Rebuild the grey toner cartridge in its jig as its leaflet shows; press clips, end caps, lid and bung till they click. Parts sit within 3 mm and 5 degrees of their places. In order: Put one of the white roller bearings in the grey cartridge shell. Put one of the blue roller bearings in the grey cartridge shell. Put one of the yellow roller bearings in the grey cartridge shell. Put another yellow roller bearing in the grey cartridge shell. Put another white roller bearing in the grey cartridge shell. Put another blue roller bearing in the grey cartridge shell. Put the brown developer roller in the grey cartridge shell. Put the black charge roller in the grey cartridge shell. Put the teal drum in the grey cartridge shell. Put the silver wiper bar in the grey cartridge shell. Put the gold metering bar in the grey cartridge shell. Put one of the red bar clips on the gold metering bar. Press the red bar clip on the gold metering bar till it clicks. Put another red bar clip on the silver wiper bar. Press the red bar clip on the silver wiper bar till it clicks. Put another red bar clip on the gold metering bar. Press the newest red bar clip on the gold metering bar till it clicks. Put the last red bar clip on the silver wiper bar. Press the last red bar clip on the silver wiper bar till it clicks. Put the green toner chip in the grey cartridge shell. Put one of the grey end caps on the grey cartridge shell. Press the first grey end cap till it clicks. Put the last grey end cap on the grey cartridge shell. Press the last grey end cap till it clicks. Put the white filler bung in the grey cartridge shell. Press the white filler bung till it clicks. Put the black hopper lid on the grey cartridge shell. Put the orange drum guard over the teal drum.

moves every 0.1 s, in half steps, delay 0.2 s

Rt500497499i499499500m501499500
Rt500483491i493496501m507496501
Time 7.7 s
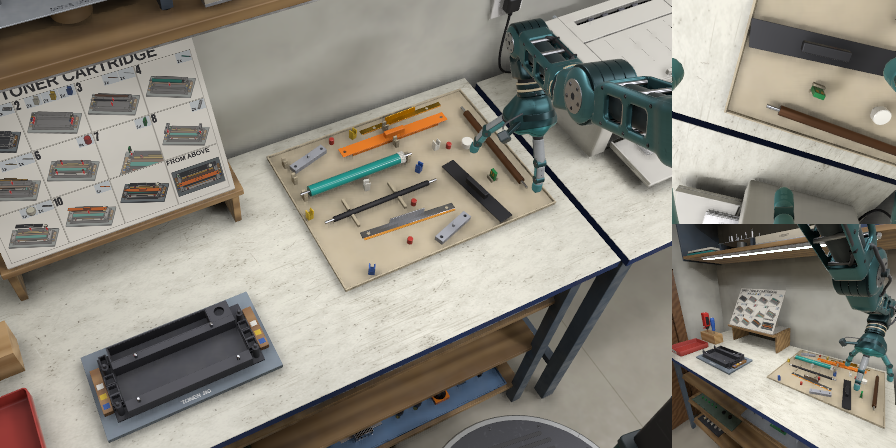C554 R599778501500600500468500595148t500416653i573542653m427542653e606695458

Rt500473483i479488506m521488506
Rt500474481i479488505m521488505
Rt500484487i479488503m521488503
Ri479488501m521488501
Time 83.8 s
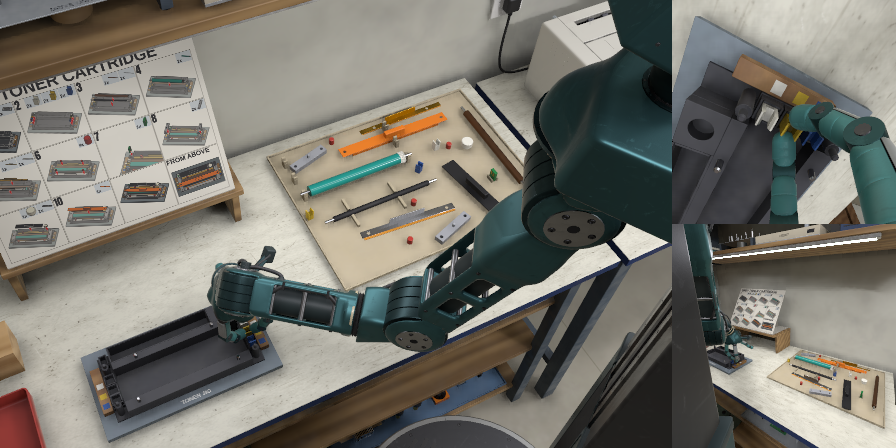C554 R470800415507600502543499410084t500378627i512507653m488507652e538736386

Ri504503501m496502501
Ri500500501m500500502
Rm502499502
Ri498499500
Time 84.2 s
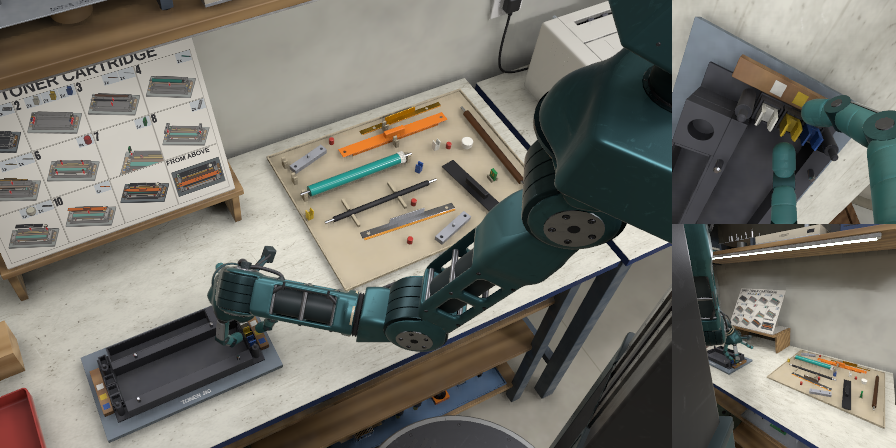C554 R470800415507600502543499410097t500378627i521512652m479512651e538736386

hold
hold
R500488500
R500474500500502500500
R505448504500508500500
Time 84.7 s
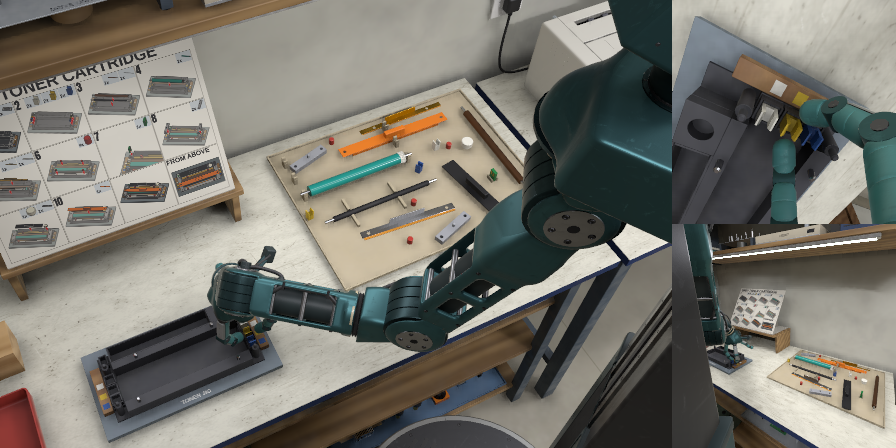C554 R470800415507600502543499410094t500378627i519511652m481511652e538736386

R511424513500518500500
R520408534499534502500
R529406556499548502500
R535420577499556502500
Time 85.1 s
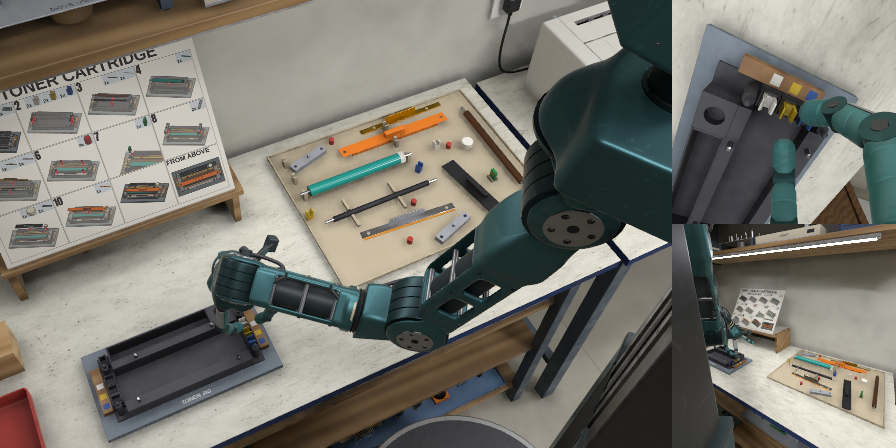C554 R471789416507600502537499407094t500378627i519511652m481511652e538736386

R537438591500558500500
R538458597500560500500
R536472597500560500500
R537484596502558501500
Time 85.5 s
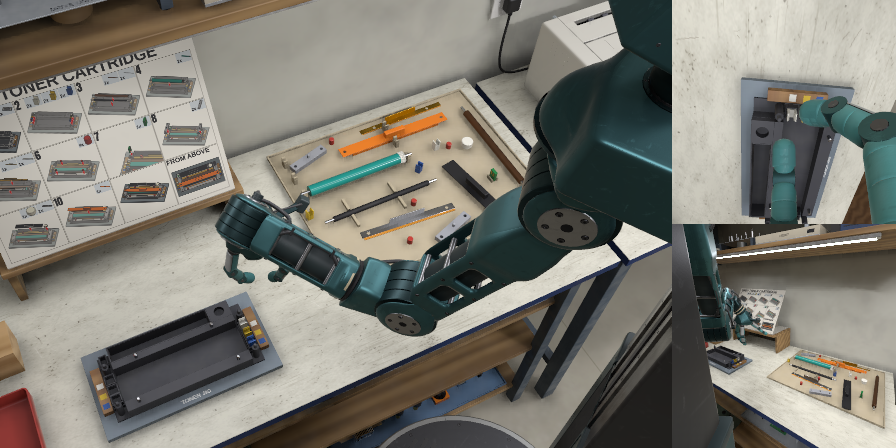C554 R478772431505600499500499400094t500378627i519511652m481511652e535734392

R535490592502558501500
R535496592502560501500
R531498590503558502500
R531500590504558501500
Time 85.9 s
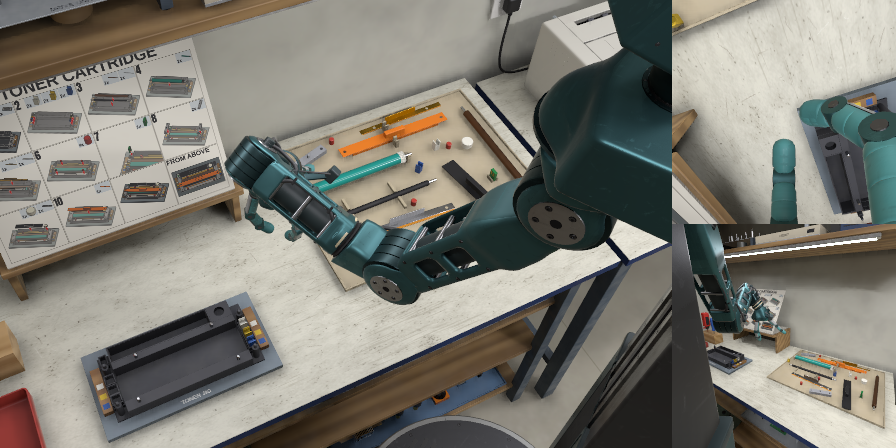C554 R486768451502600497457499410094t500378627i519511652m481511652e531729404

R529500590503558500500
R526500593503556500500
R523502591503552500500
R516508571502540501500
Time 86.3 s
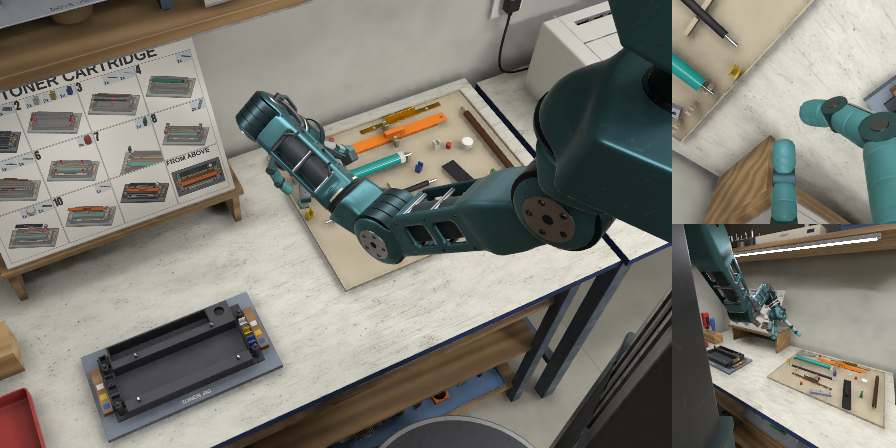C554 R494768470501600498422499437094t500378627i519511652m481511652e528721417

R510514547502528501500
R505512521
R502502504503504500500
R500500497
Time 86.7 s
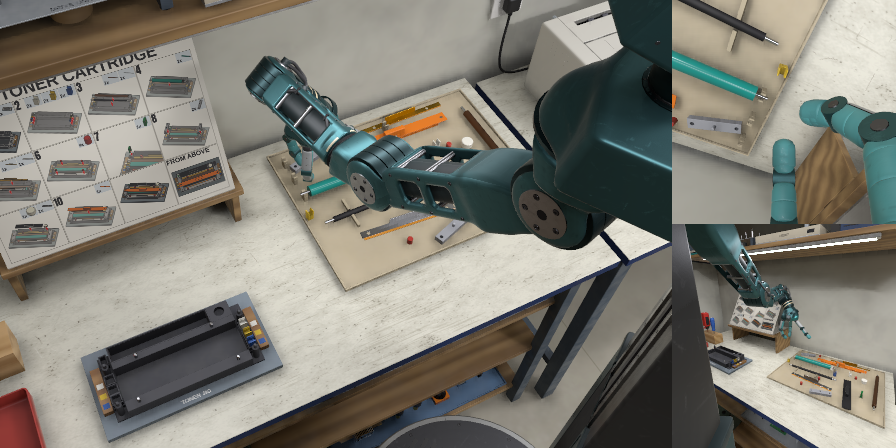C554 R498770485500600499407499463094t500378627i519511652m481511652e525709430

hold
hold
R499508502e500506500
R500522500e500520500
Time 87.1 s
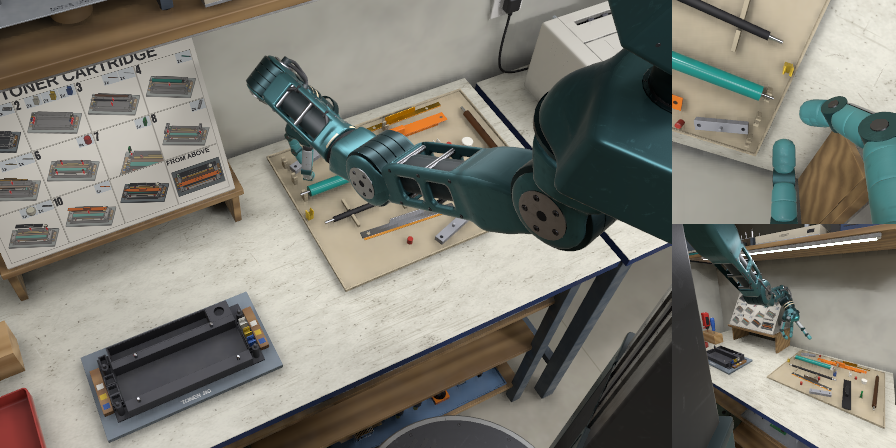C554 R498770486500600500406500465094t500378627i519511652m481511652e525709431

R500536500e500534500
R500548500e500540500
R500552500e499540502
R500546500e500540500
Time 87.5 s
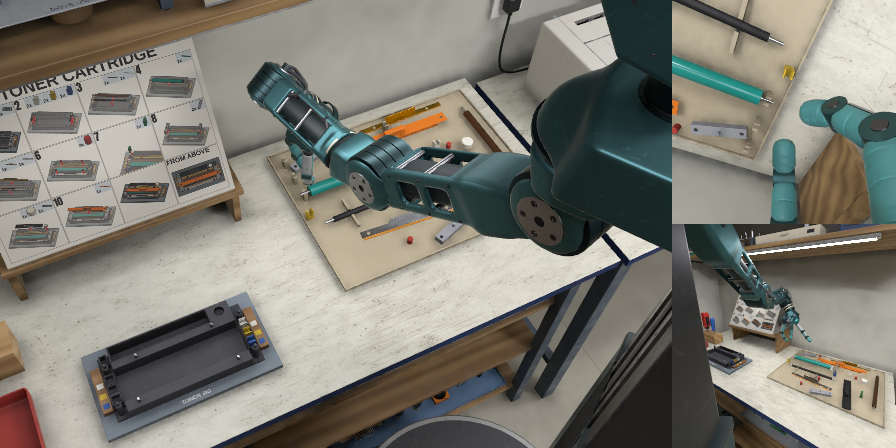C554 R498775486500600500406500465094t500378627i519511652m481511652e525712431

R500540500e500540500
R500538500e500540500
R500536500e500540500
R500538500e500542500
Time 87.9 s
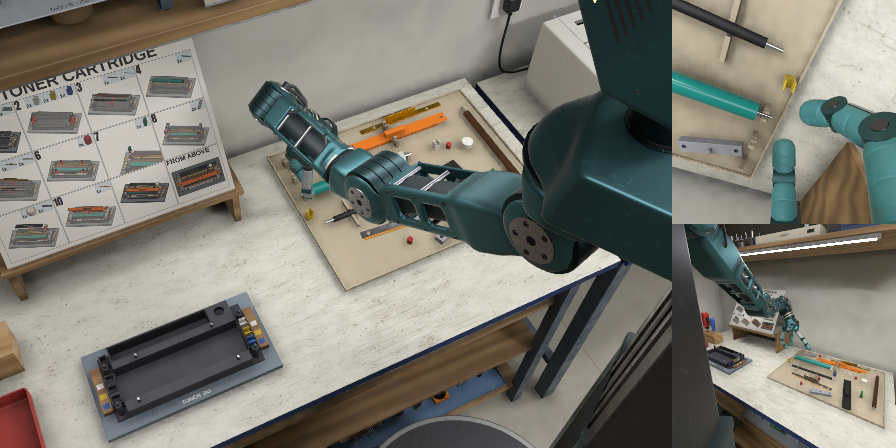C554 R498785486500600500406500465094t500378627i519511652m481511652e525721431

R500540500e500542500
R500540500e500542500
R500532500e500542500
R500516500e500530500
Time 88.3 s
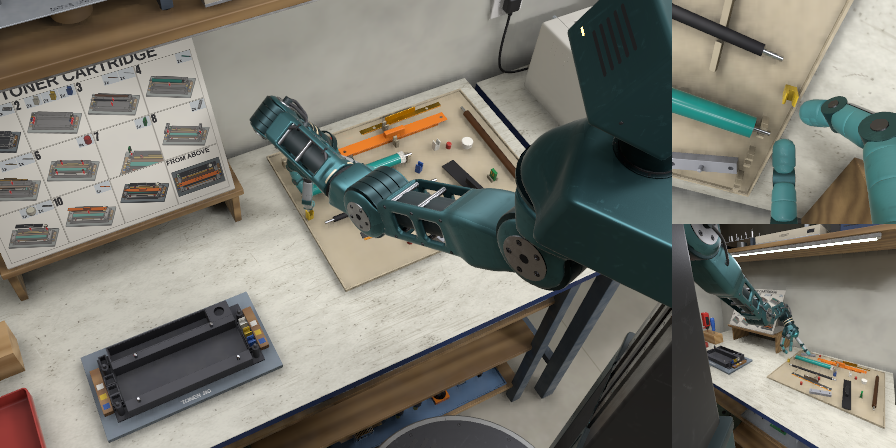C554 R498794486500600500406500465094t500378627i519511652m481511652e525730431

hold
hold
hold
hold
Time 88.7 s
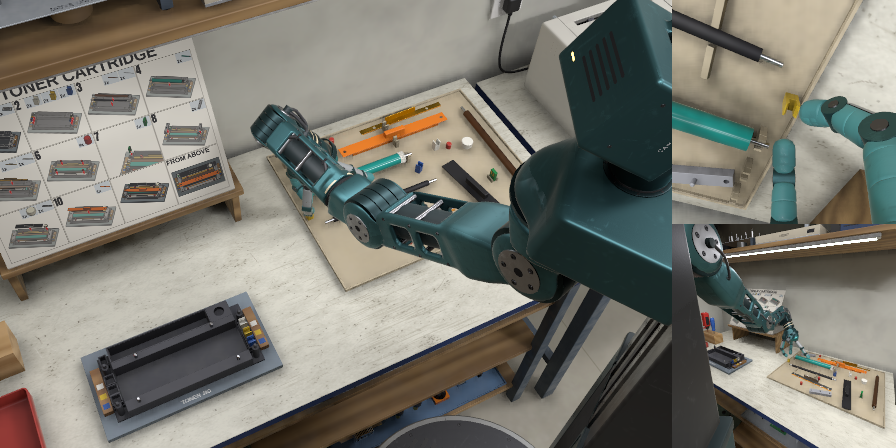C554 R498798486500600500406500465094t500378627i519511652m481511652e525736431

R500504500500490500500
R500508500500480500500
R500512500500474500500
R498514499500472500500
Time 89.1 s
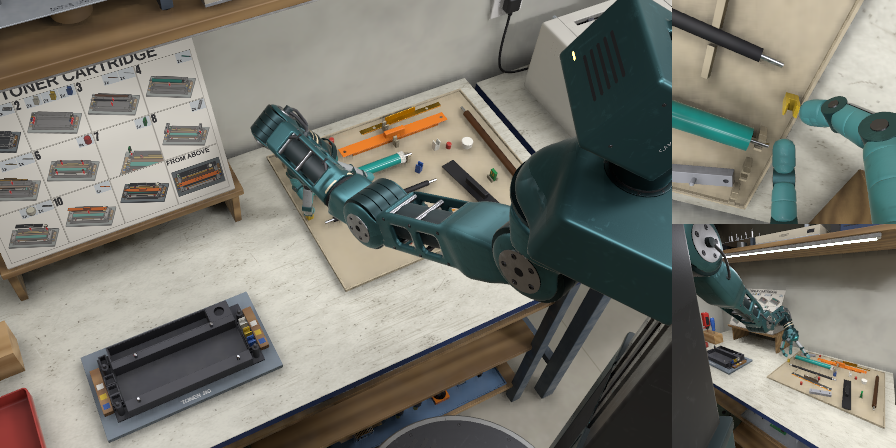C554 R498798486500600500407500463094t500378627i519511652m481511652e525736430

R498522499500478500500
R500528500500486500500
R500524500
R501518498
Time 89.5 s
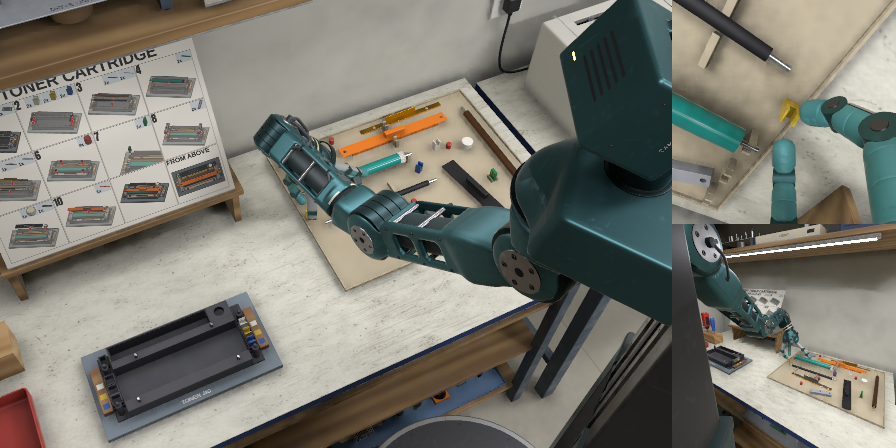C554 R498801486500600500416500446094t500378627i519511652m481511652e527740428

hold
hold
R500500500
hold
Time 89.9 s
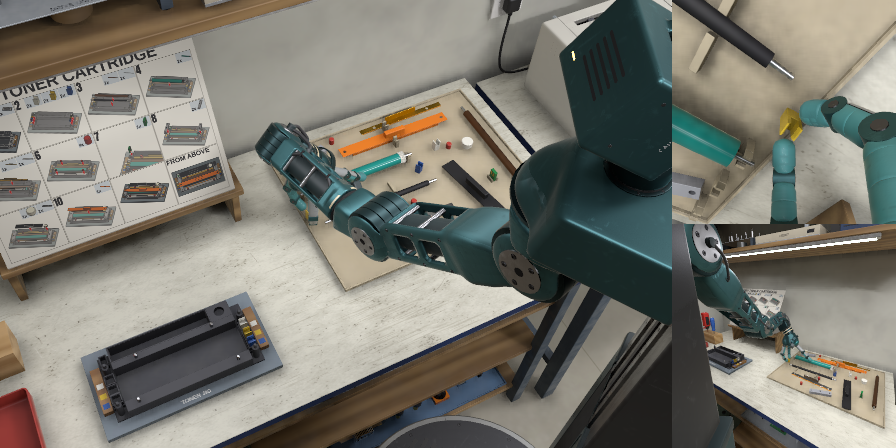C554 R498805486500600500417500444094t500378627i519511652m481511652e527740428

Rt500502502i493496500m507496500
Rt500500501
hold
hold
Rt500501500i498499500m502499500
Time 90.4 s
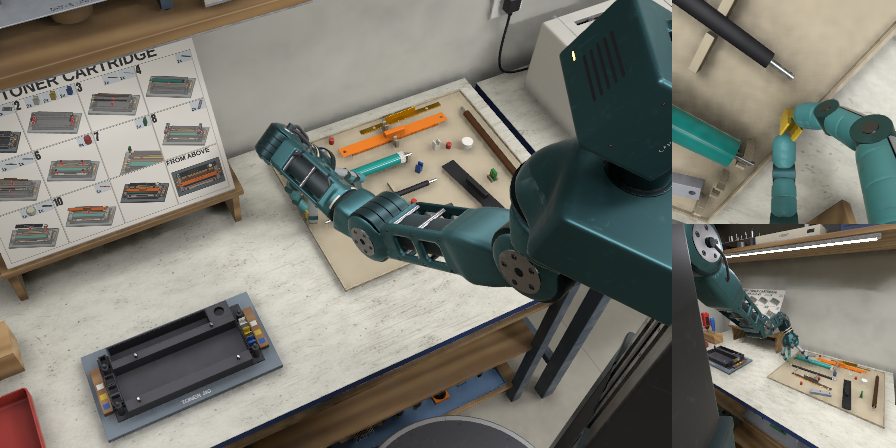C554 R498805486500600500417500444085t500379629i514508652m486508652e527740428

Rt500501500i497498500m503498500
Rt500498498i496498500m504498500
Ri495497499m504498499
Ri495497498m504497498
Rt500499499i495497496m504497497
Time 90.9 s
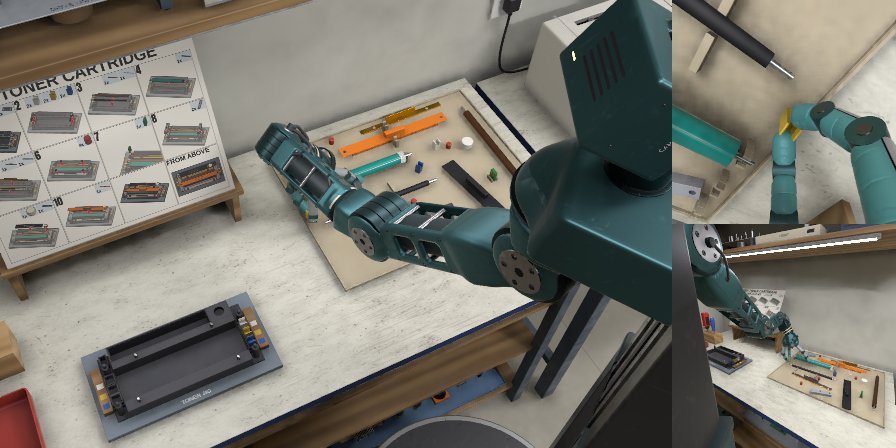C554 R498805486500600500417500444081t500383631i513507653m487507653e527740428

hold
hold
hold
R500486500
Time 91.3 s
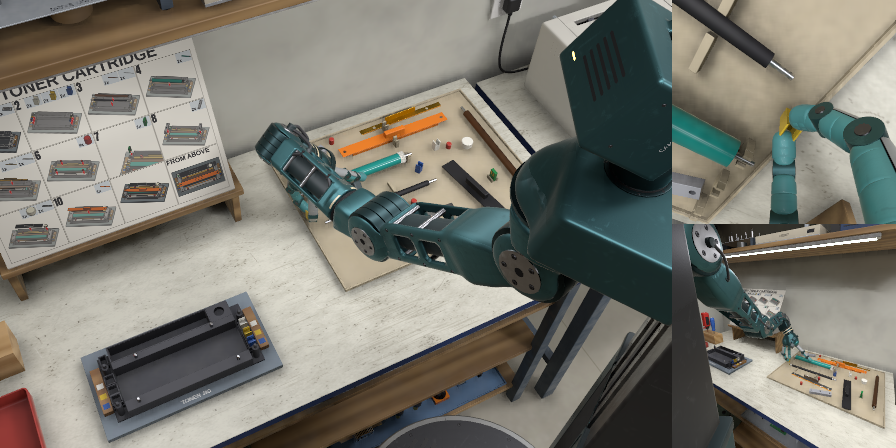C554 R498805486500600500417500444083t500377626i512507652m488507653e527740428

R500468500
R503438500500498500500
R509410494500494500500
R519390484502490501500
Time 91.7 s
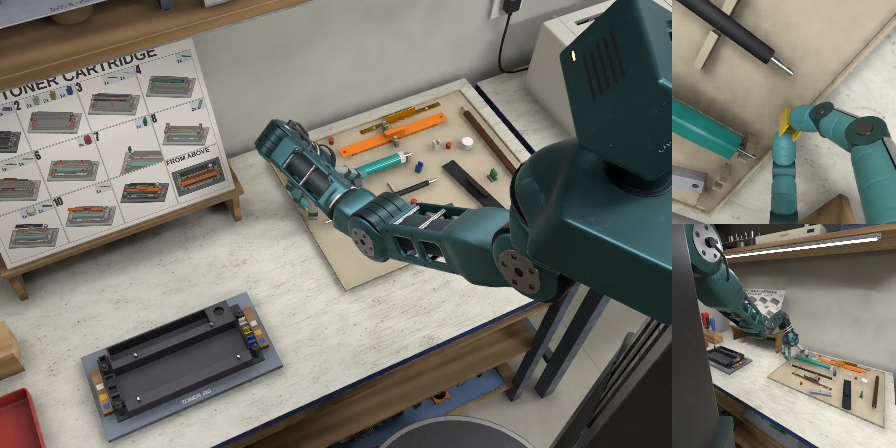C554 R498802486500600500417500444083t500377626i512507652m488507653e527741427

R528384476503484502500
R523380485513474502500
R512376497526464502500
R503376490531462498500
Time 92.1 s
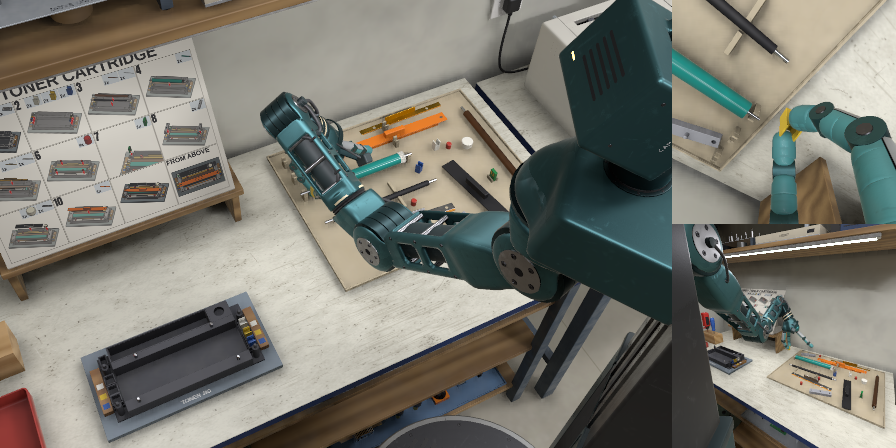C554 R501780483499600502421500438083t500377626i512507652m488507653e530744425

R497378473531464495500
R482388453529466494500
R467400434526466494500
R448420422521468495500
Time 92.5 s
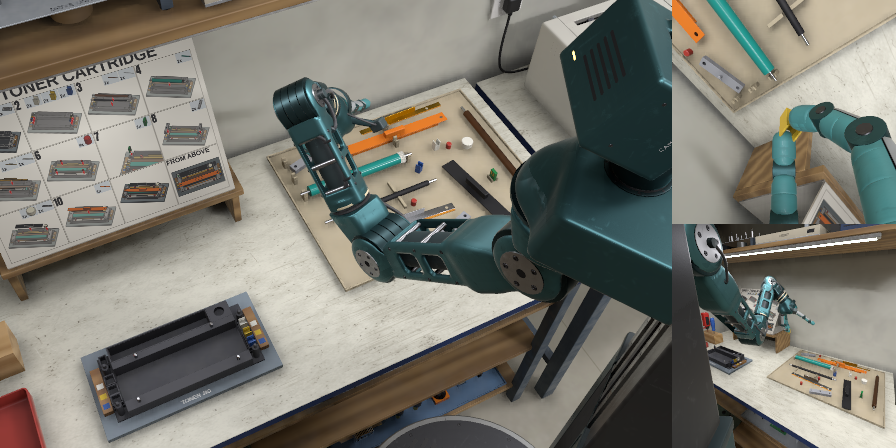C554 R503757482497598519437513423083t500377626i512507652m488507653e528746421

R431438415514470498500
R417460413507470500500
R412476414503470502500
R408488416498472503500
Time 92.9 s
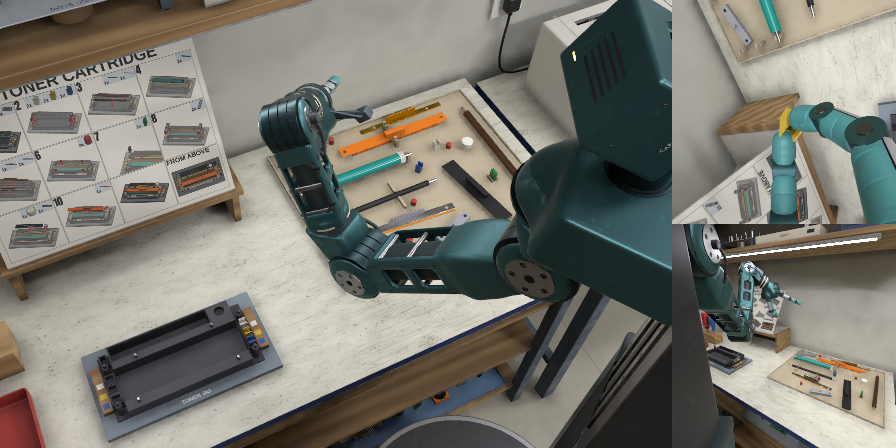C554 R492736466492593536460530413083t500377626i512507652m488507653e518744412

R407496417494472505500
R407504417491472506500
R408506416489474505500
R411510411486474502500
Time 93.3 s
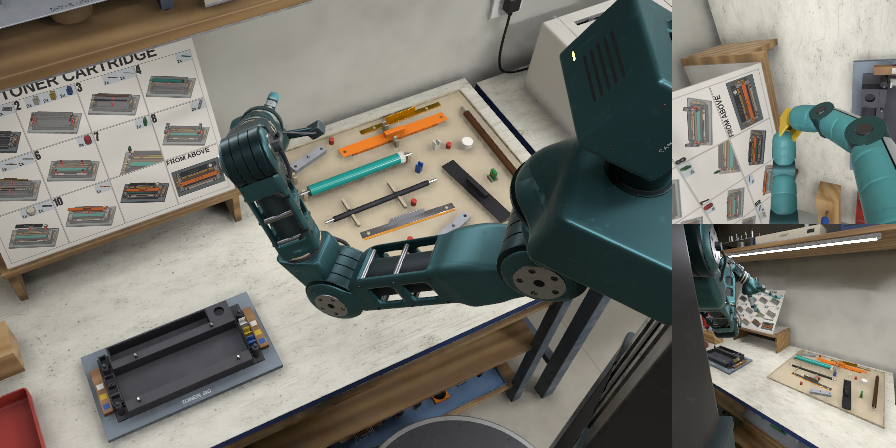C554 R472733448483593533479529407083t500378627i512507652m488507653e510741401

R415512409484474501500
R419516407482476497500
R423518405482476494500
R430522400480476490500
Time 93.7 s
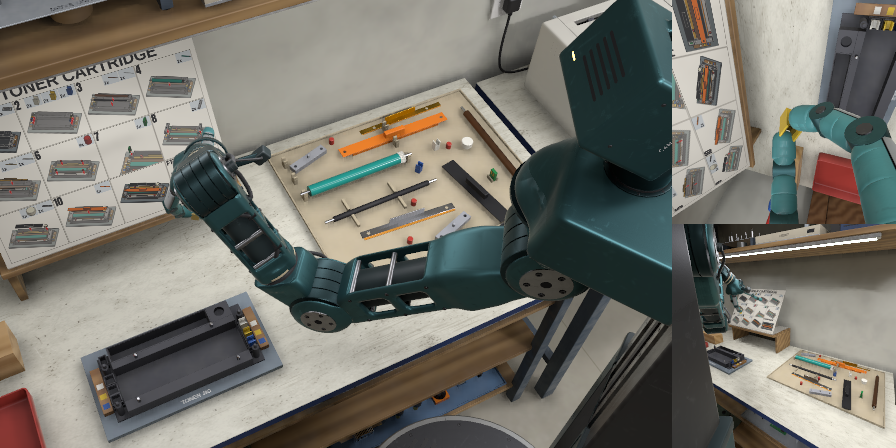C554 R452735429477595520497520402083t500378627i512507652m488507653e504736393

R435524396479474488500
R430526402483470490500
R422528414489466495500
R420540422494464501500
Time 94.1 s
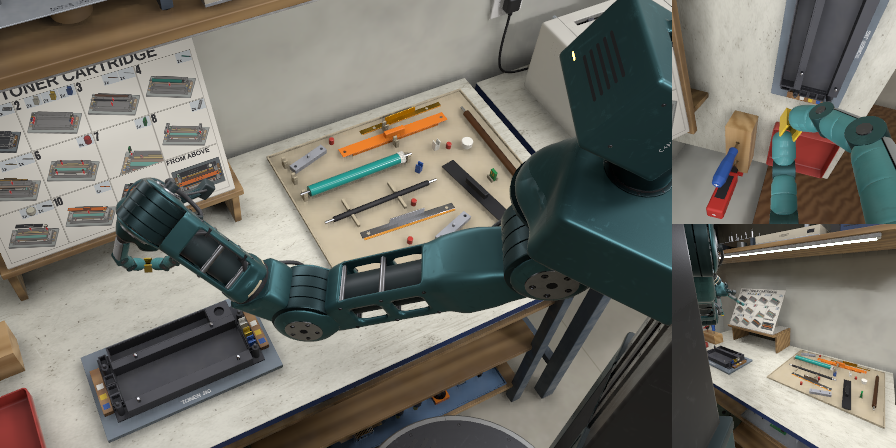C554 R436740407482598503516506401083t500378627i512507652m488507653e498729385

R426550432496464505500
R448552455498472506500
R472544477498482506500
R489526495499490504500
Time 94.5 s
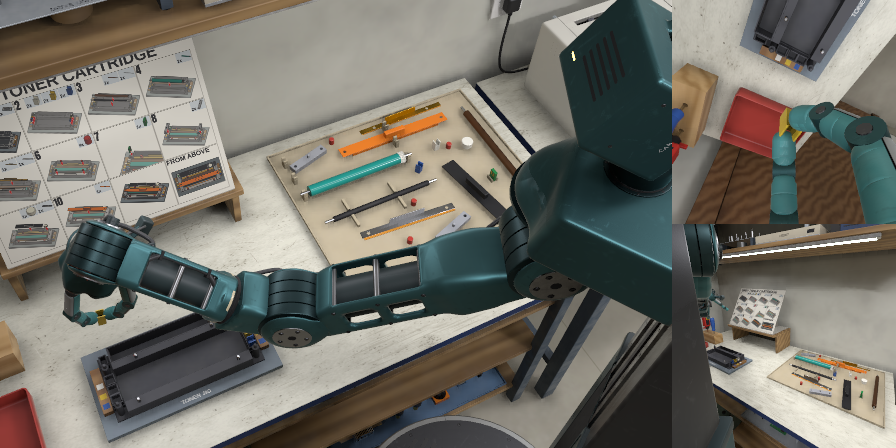C554 R419748390485599493541500409083t500378627i512507652m488507653e494722379

hold
hold
hold
hold
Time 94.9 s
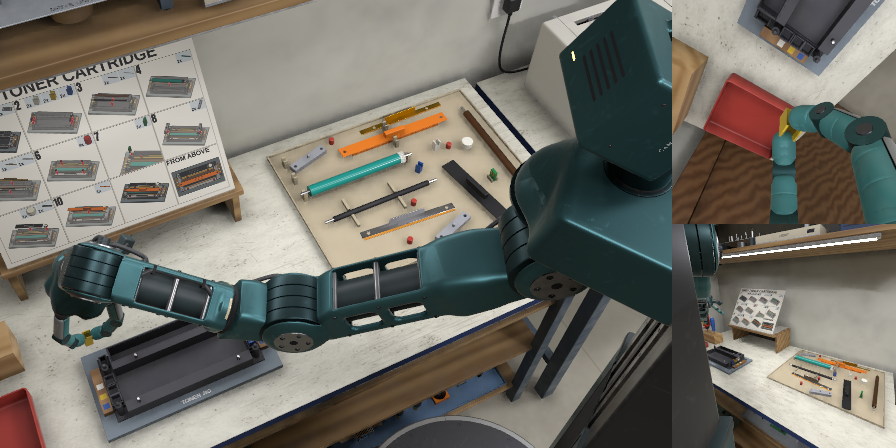C554 R415754387484598491549500413083t500378627i512507652m488507653e494723378

hold
R500504500
R500512500e500512500
R500524500e500524500
R500534500e500536500
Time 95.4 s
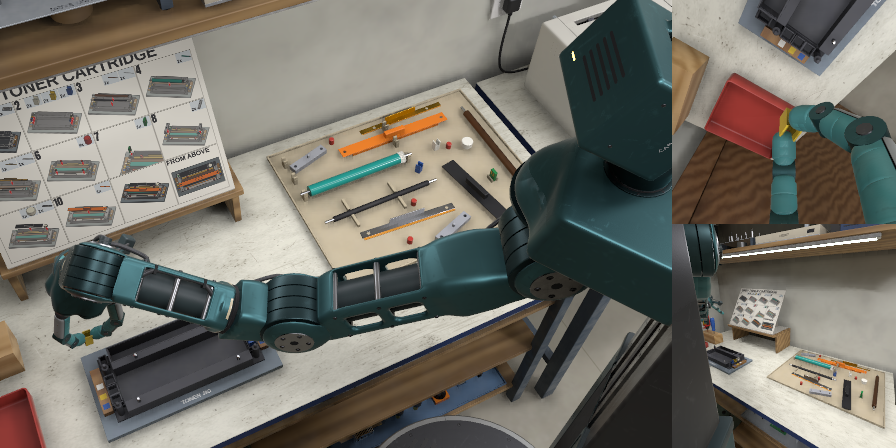C554 R415754387483598491549501413083t500378627i512507652m488507653e494723378

R500544500e500542500
R500552500e502546501
R500548500e502544501
R500542500e500542500
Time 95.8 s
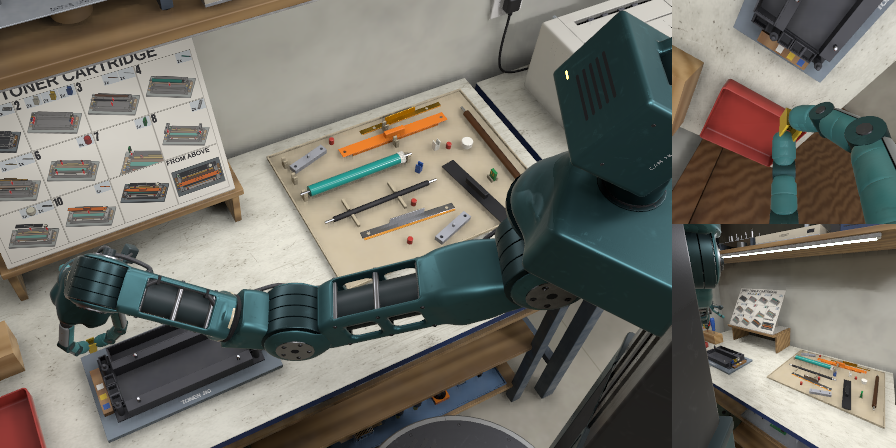C554 R415762387483598491549501413083t500378627i512507652m488507653e495730378

R500540500e500542500
R502540501e500542500
R502542501e500542500
R500542500e500540500
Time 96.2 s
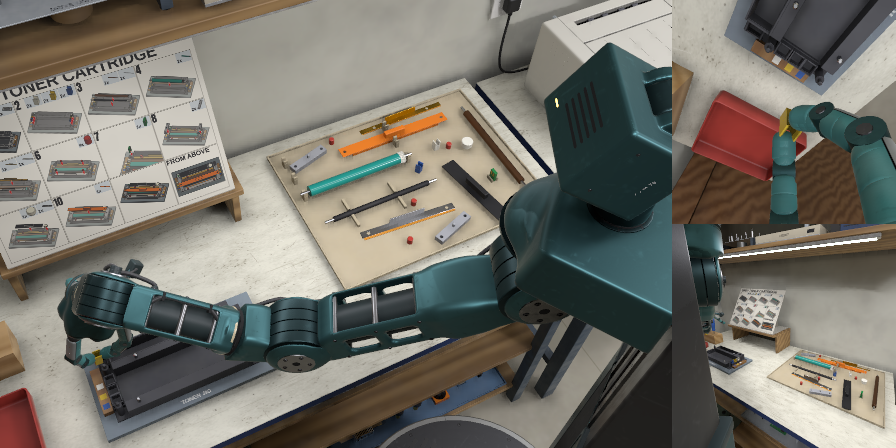C554 R415772387483598491549501413083t500378627i512507652m488507653e495740378

R500538500e500538500
R500534500e498536499
R500538500e500538500
R500540500e500538500
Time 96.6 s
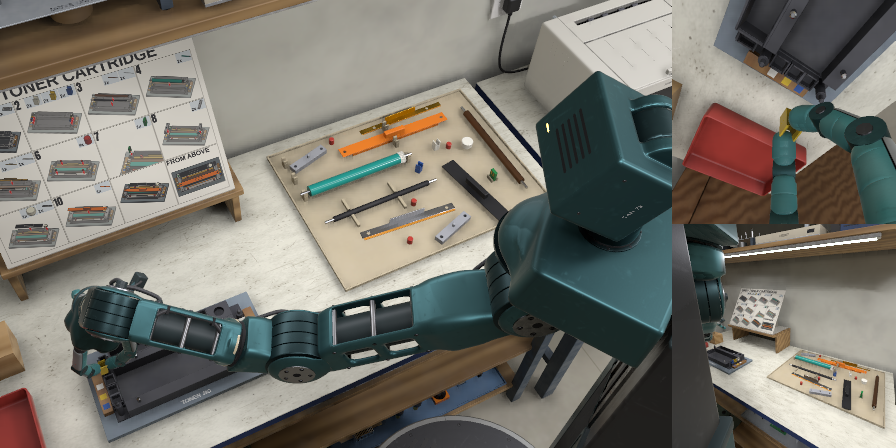C554 R415780387483598491549501413083t500378627i512507652m488507653e495748378

R500536500e500538500
R500536500e500538500
R500536500e500538500
R500534500e497536500
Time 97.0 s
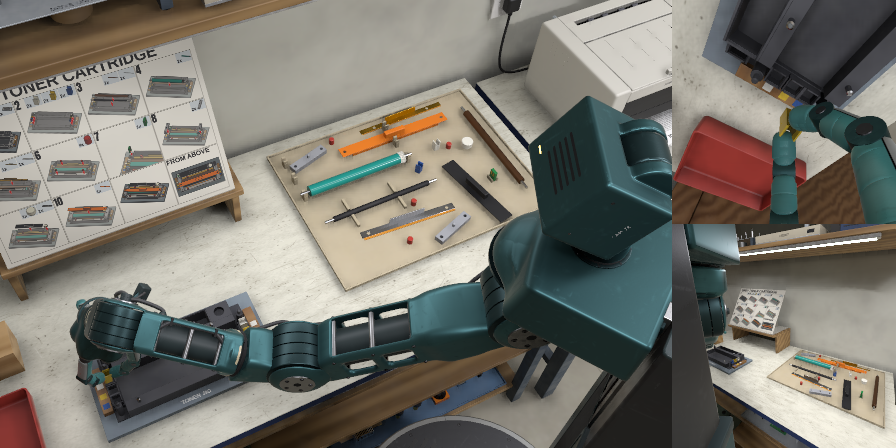C554 R415789387483598491549501413083t500378627i512507652m488507653e495757378

R500522500e497530500
R500510500e497516500
hold
hold
